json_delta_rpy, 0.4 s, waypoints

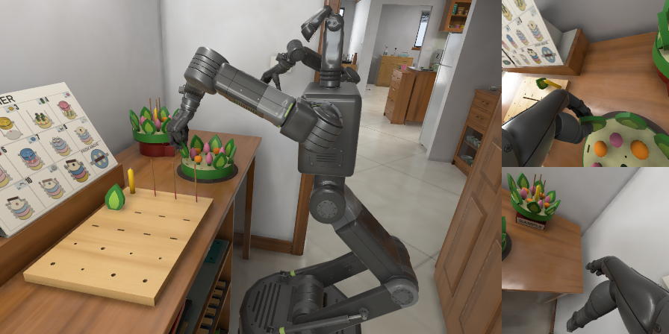R 284 -414 272, 0 0 -100, 93 -37 0, 96, tips 15 -12 123, 21 106 124, 4 106 125, -13 107 122, -28 104 102. L 526 5 127, -15 -19 -97, -64 -73 24, 4, tips 15 -37 124, 25 -55 126, 6 -57 125, -10 -43 56, -22 -42 51. Base. Camera 25 1026 536, 20 -89 -40, -97 -24 5

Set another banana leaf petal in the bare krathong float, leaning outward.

{"right": {"position": {"x": -0.6, "y": 1.0, "z": 0.4}, "rotation": {"roll": -0.1, "pitch": -0.1, "yaw": 0.0}}, "left": {"position": {"x": 0.1, "y": -1.0, "z": -6.0}, "rotation": {"roll": -0.2, "pitch": -0.1, "yaw": 0.3}, "grip": 0.00, "thumb": {"thumb_x": 1.8, "thumb_y": -14.5, "thumb_z": -5.2}, "index": {"index_x": -2.1, "index_y": 8.2, "index_z": -3.0}, "middle": {"middle_x": -0.6, "middle_y": 6.9, "middle_z": -3.0}, "ring": {"ring_x": -0.4, "ring_y": 0.5, "ring_z": 0.5}, "little": {"little_x": 0.8, "little_y": 0.9, "little_z": 0.7}}, "base": {"forward": 0.1, "left": -0.1, "turn_left": 0.0}}
